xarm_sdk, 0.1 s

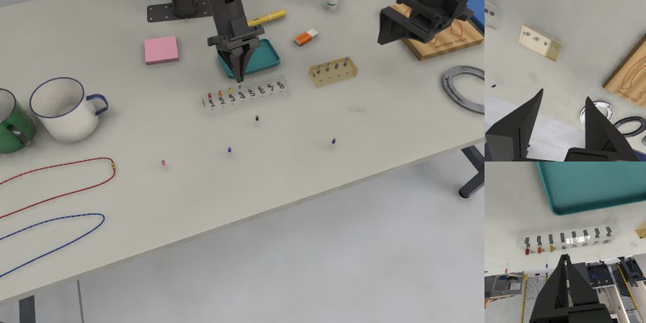R 371 -204 60, 58 17 -80, -28 96 0, 5. L 366 108 128, 6 0 -100, -44 90 -3, 75. Camera 895 -267 607, -51 6 -86, 15 99 -1
right.set_servo_cartesian([370.9, -203.5, 59.6, 179.9, 37.2, -164.0])
right.set_gripper_position(59)
left.set_servo_cartesian([365.8, 107.8, 127.9, -178.3, 3.0, -153.6])
left.set_gripper_position(850)

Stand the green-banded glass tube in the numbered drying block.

right.set_servo_cartesian([370.5, -203.5, 56.9, 179.8, 36.7, -164.0])
right.set_gripper_position(20)
left.set_servo_cartesian([365.8, 107.7, 127.9, -178.3, 3.0, -153.6])
